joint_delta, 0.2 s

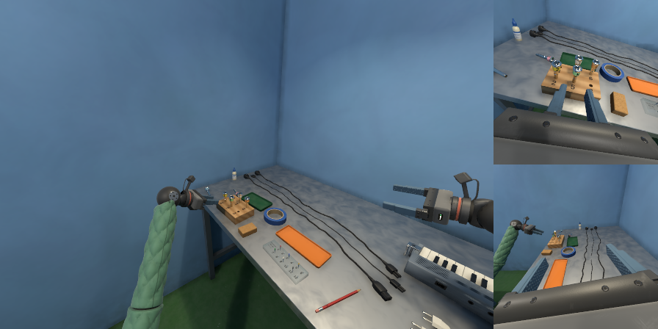R joints 52 101 -58 125 -2 15 -96, 650 -464 276, 74 65 -16, 67 -73 13, 110. L joints 31 7 0 105 52 -82 148, 880 157 118, 59 -69 -42, -76 -64 0, 34. Torso joints 574. Camera 152 -4 573, 93 1 -35, 0 -100 0

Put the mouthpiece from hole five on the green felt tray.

L497488489475488523483500
